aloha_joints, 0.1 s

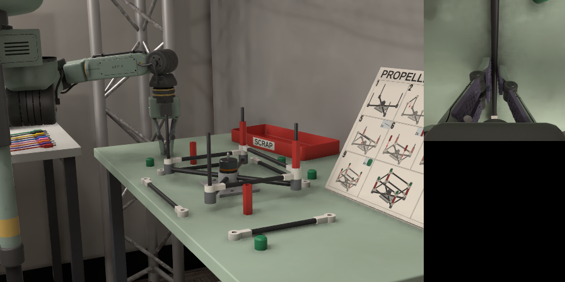R joints -67 94 80 127 -99 -96 55, 606 20 23, 0 0 -100, -90 44 0, 9. Torso joints 578. Base. Camera -239 -1395 389, 57 80 -21, 81 -58 -3
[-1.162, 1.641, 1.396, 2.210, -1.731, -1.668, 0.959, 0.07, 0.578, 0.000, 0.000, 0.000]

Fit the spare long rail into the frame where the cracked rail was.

[-1.155, 1.686, 1.312, 2.181, -1.814, -1.713, 0.963, 0.00, 0.578, 0.000, 0.000, 0.000]
